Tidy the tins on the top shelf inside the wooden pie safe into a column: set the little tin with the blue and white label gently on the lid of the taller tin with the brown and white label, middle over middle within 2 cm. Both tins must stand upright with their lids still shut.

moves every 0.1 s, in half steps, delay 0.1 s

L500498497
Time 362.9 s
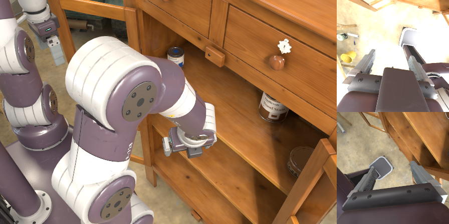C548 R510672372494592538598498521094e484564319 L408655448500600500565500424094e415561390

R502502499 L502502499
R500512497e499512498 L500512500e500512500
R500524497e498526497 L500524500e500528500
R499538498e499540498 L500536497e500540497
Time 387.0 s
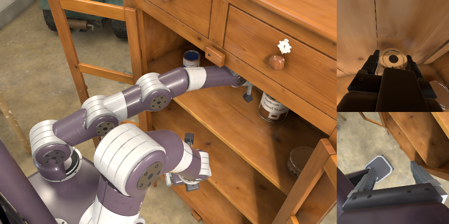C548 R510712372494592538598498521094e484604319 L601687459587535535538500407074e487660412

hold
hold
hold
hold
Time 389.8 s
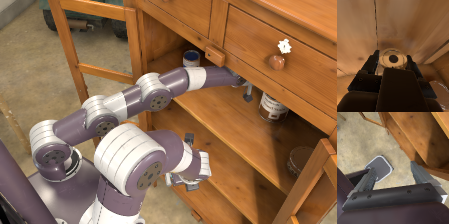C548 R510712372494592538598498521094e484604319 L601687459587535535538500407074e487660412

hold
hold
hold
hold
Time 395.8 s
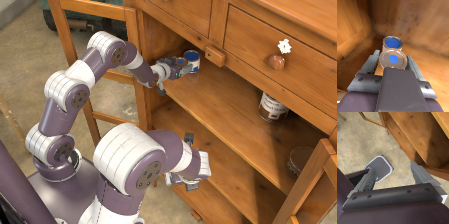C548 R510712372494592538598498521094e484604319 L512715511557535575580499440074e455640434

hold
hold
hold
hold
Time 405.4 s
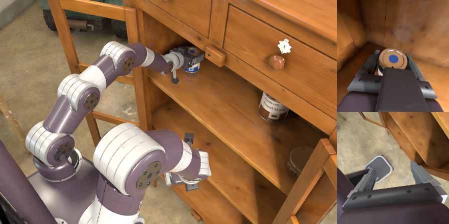C548 R510712372494592538598498521094e484604319 L525716529556535575580500440074e460654441

hold
hold
hold
hold
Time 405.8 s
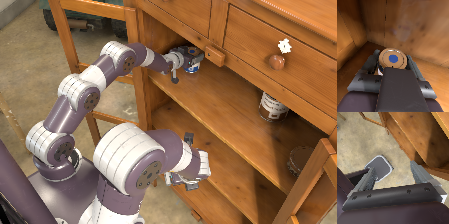C548 R510712372494592538598498521094e484604319 L525716529556535575580500440074e460654441

hold
hold
hold
hold
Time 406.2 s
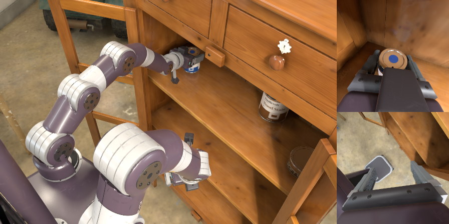C548 R510712372494592538598498521094e484604319 L525716529556535575580500440074e460654441

hold
hold
hold
hold
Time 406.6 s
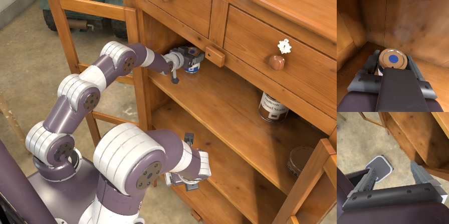C548 R510712372494592538598498521094e484604319 L525716529556535575580500440074e460654441

hold
L499502498
L499508498
L499512498
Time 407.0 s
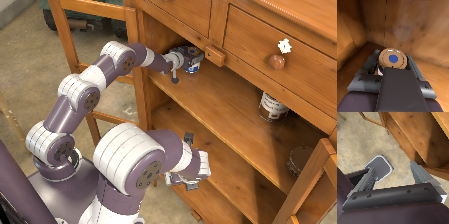C548 R510712372494592538598498521094e484604319 L525717529556535575580500440074e460654441

L499508498
L499506498
L499506498
L499504498
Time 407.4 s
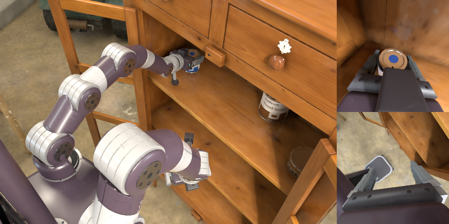C548 R510712372494592538598498521094e484604319 L525719529556535575580500440074e460656442

L499502498
L500502497
L500504497
L499506498
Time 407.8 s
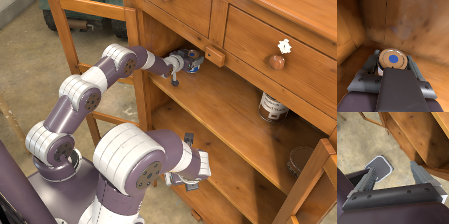C548 R510712372494592538598498521094e484604319 L525720529556535575580500440074e460657442

hold
L499508498
hold
hold
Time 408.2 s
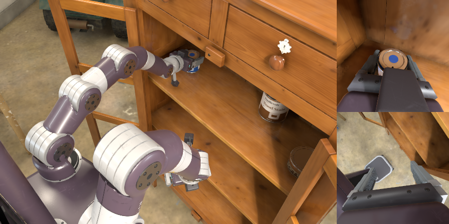C548 R510712372494592538598498521094e484604319 L525720529557534575580500440074e460657442

hold
hold
hold
hold
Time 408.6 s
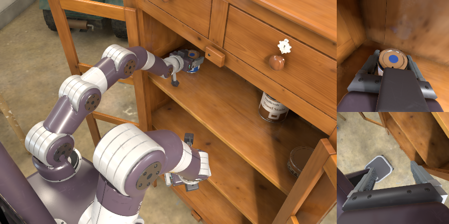C548 R510712372494592538598498521094e484604319 L525720529557534575580500440074e460657442

hold
hold
hold
hold
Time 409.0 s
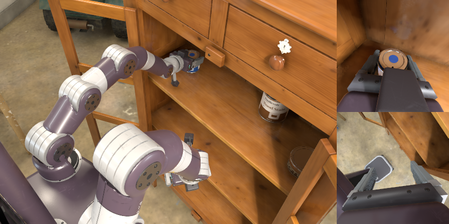C548 R510712372494592538598498521094e484604319 L525720529557534575580500440074e460657442

hold
hold
hold
hold
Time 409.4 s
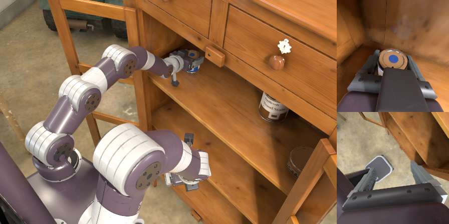C548 R510712372494592538598498521094e484604319 L525720529557534575580500440074e460657442

hold
hold
hold
hold
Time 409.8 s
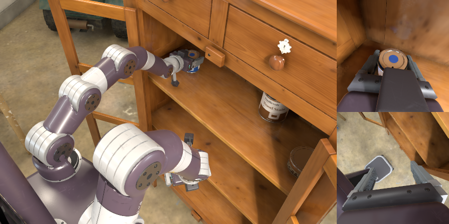C548 R510712372494592538598498521094e484604319 L525720529557534575580500440074e460657442

hold
hold
hold
hold
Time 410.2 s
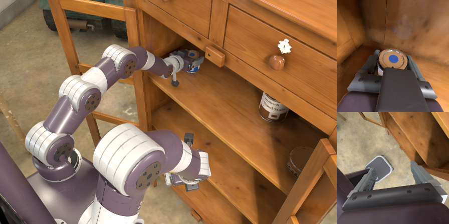C548 R510712372494592538598498521094e484604319 L525720529557534575580500440074e460657442

hold
hold
hold
hold
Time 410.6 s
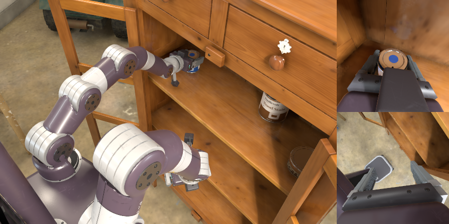C548 R510712372494592538598498521094e484604319 L525720529557534575580500440074e460657442

hold
hold
hold
hold
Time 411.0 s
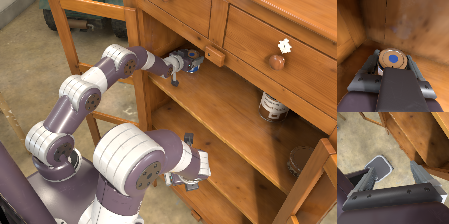C548 R510712372494592538598498521094e484604319 L525720529557534575580500440074e460657442

hold
hold
hold
hold
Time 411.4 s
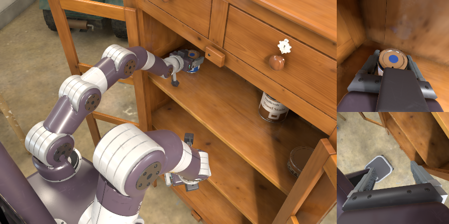C548 R510712372494592538598498521094e484604319 L525720529557534575580500440074e460657442

hold
hold
hold
hold
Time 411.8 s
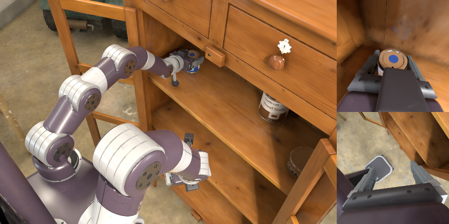C548 R510712372494592538598498521094e484604319 L525720529557534575580500440074e460657442

hold
hold
hold
hold
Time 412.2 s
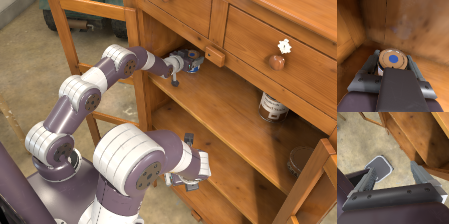C548 R510712372494592538598498521094e484604319 L525720529557534575580500440074e460657442

L498504497
L498500497
L498498497
L498494497
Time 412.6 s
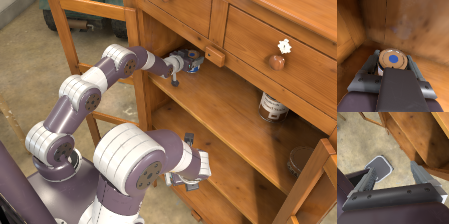C548 R510712372494592538598498521094e484604319 L525720529557535575580500440074e460657442

hold
hold
hold
hold
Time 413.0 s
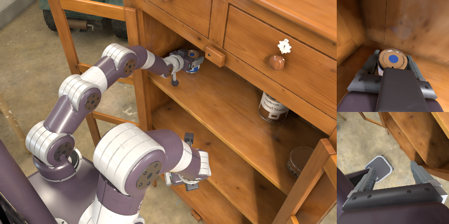C548 R510712372494592538598498521094e484604319 L525720529556535575580500440074e460656442

hold
hold
hold
hold
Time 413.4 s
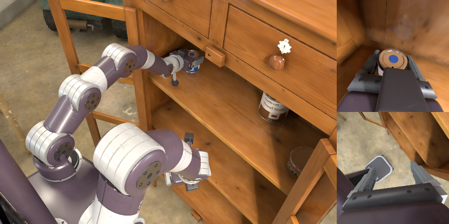C548 R510712372494592538598498521094e484604319 L525720529556535575580500440074e460656442

hold
hold
hold
hold
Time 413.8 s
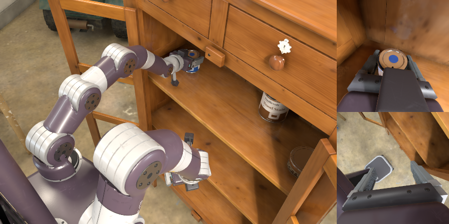C548 R510712372494592538598498521094e484604319 L525720529556535575580500440074e460656442

hold
hold
hold
hold
